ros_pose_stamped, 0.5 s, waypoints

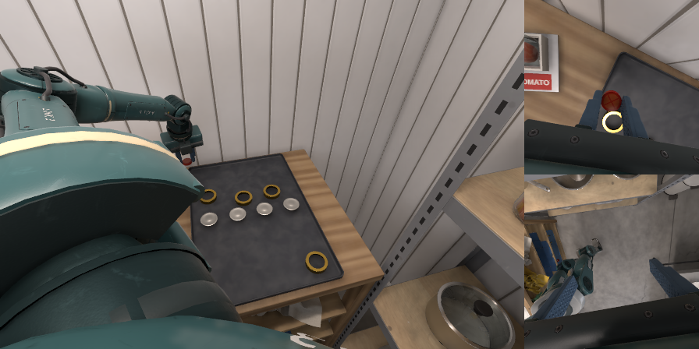R 113 -427 437, 0 0 -100, -34 -94 0, 110. L 304 711 129, 6 26 -96, 97 -23 0, 29. Base. Head 50 42. Camera 83 64 634, 48 57 -67, 77 -64 0
right_pose: {position: {x: 0.1126, y: -0.4272, z: 0.4371}, orientation: {x: 0.985, y: -0.170, z: -0.001, w: 0.000}}
right_gripper: {position: 0.1100}
left_pose: {position: {x: 0.3039, y: 0.7110, z: 0.1291}, orientation: {x: -0.778, y: -0.614, z: -0.104, w: 0.083}}
left_gripper: {position: 0.0289}
base: {forward: 0.0000, left: 0.0000, turn_left: 0.000}
head: {pan: 0.872, tilt: 0.731}

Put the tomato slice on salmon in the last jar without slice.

right_pose: {position: {x: 0.1127, y: -0.4269, z: 0.4370}, orientation: {x: 0.985, y: -0.170, z: -0.001, w: 0.000}}
left_pose: {position: {x: 0.1770, y: 0.7737, z: 0.1400}, orientation: {x: -0.778, y: -0.614, z: -0.103, w: 0.083}}
left_gripper: {position: 0.0270}
base: {forward: -0.0001, left: 0.0001, turn_left: 0.000}
head: {pan: 0.870, tilt: 0.731}
